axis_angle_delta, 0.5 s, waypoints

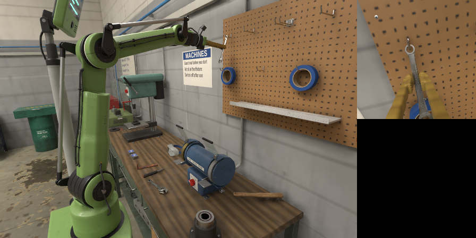R 901 250 845, 98 -5 -20, -6 -100 0, 11. Camera 41 -761 744, 45 86 -26, 88 -48 -5

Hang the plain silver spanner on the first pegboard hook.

position: 1.6 0.0 -0.6; rotation: -0.04 -1.00 -0.03 10.6; gripper: 0.0
